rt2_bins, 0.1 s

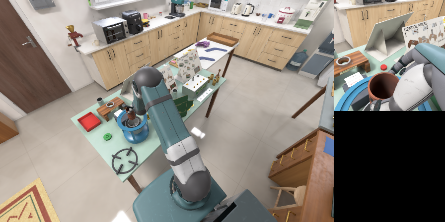R 699 -3 327, 42 45 -79, 74 -68 0, 34, tips 15 13 124, 15 78 125, 7 45 63. Base. Camera 6 131 1063, 55 -36 -76, -55 -84 0

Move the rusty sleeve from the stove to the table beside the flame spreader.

0 127 127 129 128 128 128 207 128 128 128 128 128 128 128 128 128 128 128 128
